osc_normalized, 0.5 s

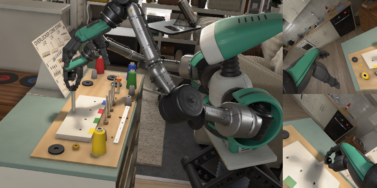R 635 -222 1012, 0 1 -100, 100 -2 0, 1, tips 2 35 124, 27 57 126, 7 45 69, -10 41 62, -22 40 56. L 585 121 1251, 0 0 -100, -100 0 0, 96, tips 15 12 123, 21 -106 124, 4 -106 125, -13 -107 122, -28 -104 102. Base. Camera 602 1126 1627, -17 -89 -43, -99 15 8

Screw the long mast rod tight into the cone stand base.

[0.000, 0.000, 0.000, 0.000, 0.000, 0.000, 1.00, 0.024, 0.003, -0.017, -0.007, 0.009, -0.002, 0.000, 0.000, 0.000, 0.000, 0.000, 0.000, 0.000, 0.000, 0.000, 0.000, 0.000, 0.000, 0.000, 0.000, 0.000, -1.00, 0.000, 0.000, 0.000, 0.000, 0.000, 0.000, 0.000, 0.000, 0.000, 0.000, 0.000, 0.000, 0.000, 0.000, 0.000, 0.000, 0.000, 0.000]
